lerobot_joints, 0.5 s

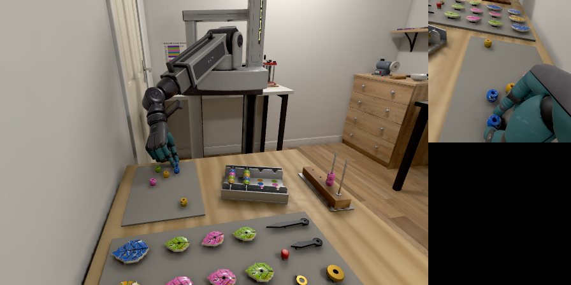R joints 30 69 48 45 -49 -37, 602 -165 22, 6 42 -91, 99 -15 0, 3, tips 15 32 123, 16 63 122, 7 36 87, -8 31 78, -19 32 70. Torso joints 683. Camera 1247 -14 372, -92 -3 -40, -2 100 -2
{"j1.pos": 29.8, "j2.pos": 69.5, "j3.pos": 48.1, "j4.pos": 45.3, "j5.pos": -48.5, "j6.pos": -37.3, "grip.pos": 3, "thumb_x.pos": 14.9, "thumb_y.pos": 32.1, "thumb_z.pos": 122.6, "index_x.pos": 15.6, "index_y.pos": 62.8, "index_z.pos": 122.3, "middle_x.pos": 6.7, "middle_y.pos": 36.4, "middle_z.pos": 86.7, "ring_x.pos": -8.4, "ring_y.pos": 31.4, "ring_z.pos": 78.4, "little_x.pos": -18.5, "little_y.pos": 32.0, "little_z.pos": 70.4, "t1.pos": 683.0}

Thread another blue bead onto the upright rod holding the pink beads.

{"j1.pos": 29.7, "j2.pos": 71.0, "j3.pos": 43.2, "j4.pos": 44.3, "j5.pos": -49.6, "j6.pos": -35.8, "grip.pos": 0, "thumb_x.pos": 16.8, "thumb_y.pos": 43.3, "thumb_z.pos": 117.7, "index_x.pos": 17.7, "index_y.pos": 49.6, "index_z.pos": 119.2, "middle_x.pos": 6.7, "middle_y.pos": 33.4, "middle_z.pos": 80.3, "ring_x.pos": -8.3, "ring_y.pos": 29.7, "ring_z.pos": 72.1, "little_x.pos": -15.8, "little_y.pos": 31.6, "little_z.pos": 64.3, "t1.pos": 683.0}
